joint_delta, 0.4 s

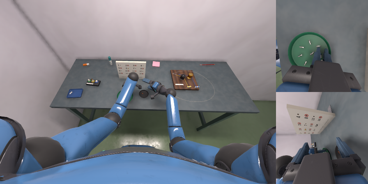R joints -1 7 94 54 -55 13, 623 -57 99, 65 68 -36, 0 -47 -88, 94. L joints -19 28 73 -22 -102 91, 590 127 20, 8 35 -93, 97 -23 0, 13. Torso joints 695. Camera 101 2 759, 55 2 -83, 3 -100 0

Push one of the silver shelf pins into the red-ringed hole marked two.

R500500499500500500500 L500502496500500505487
